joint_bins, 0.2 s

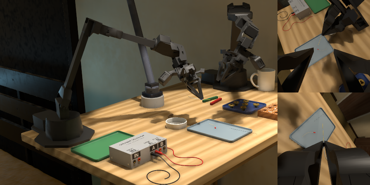R joints 71 24 87 135 -66 34, 343 -54 118, 66 -8 -75, 60 -56 58, 3. L joints 43 27 69 35 72 95, 378 26 174, -19 -55 -81, -87 47 -11, 44. Camera 1412 -1141 565, -77 58 -27, 61 79 -6

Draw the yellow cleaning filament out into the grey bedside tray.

130 125 133 125 132 113 0 128 148 104 135 142 109 170
